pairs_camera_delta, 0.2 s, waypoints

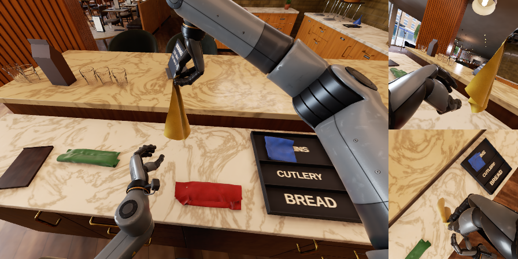R -53 -173 517, -71 49 51, 71 50 50, 0, tips 16 42 124, 24 50 125, 6 47 124, -13 48 121. L -138 88 568, 44 -27 86, 77 61 -21, 26, tips 17 -25 124, 25 -68 125, 6 -68 125, -14 -68 121. Base. Head 6 46. Camera 644, 0 -70 -72

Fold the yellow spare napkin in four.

R: position x=+8 y=+0 z=+0 rotation rx=+0.0 ry=-1.0 rz=-1.1 grip=+1 thumb thumb_x=+5 thumb_y=+31 thumb_z=-15 index index_x=-2 index_y=-19 index_z=-9 middle middle_x=+0 middle_y=-8 middle_z=-4 ring ring_x=+0 ring_y=+0 ring_z=+0 | L: position x=-1 y=+0 z=-1 rotation rx=+0.5 ry=+3.5 rz=+2.9 grip=+1 thumb thumb_x=+0 thumb_y=+0 thumb_z=+0 index index_x=+0 index_y=+0 index_z=+0 middle middle_x=+0 middle_y=+0 middle_z=+0 ring ring_x=+0 ring_y=+0 ring_z=+0 | base forward=+0 left=+0 turn_left=+0.0
